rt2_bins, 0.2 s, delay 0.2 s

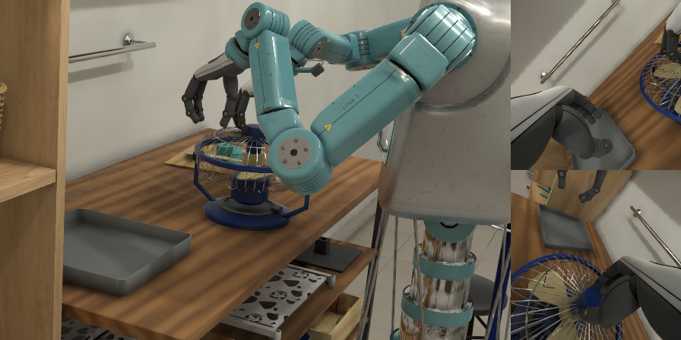R 446 -59 208, -1 -1 -100, 84 54 -1, 34, tips 15 21 124, 17 70 125, 3 70 125. L 468 173 270, 1 0 -100, -98 18 0, 40, tips 15 -19 124, 21 -74 125, 4 -75 126. Base. Camera -66 1688 642, 27 -92 -28, -95 -30 9

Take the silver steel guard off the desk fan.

0 128 128 133 128 128 128 205 128 128 128 128 128 128 128 128 128 128 128 128 128 128 128 148 128 128 128 128 128 128 128 128 128 128 128 128
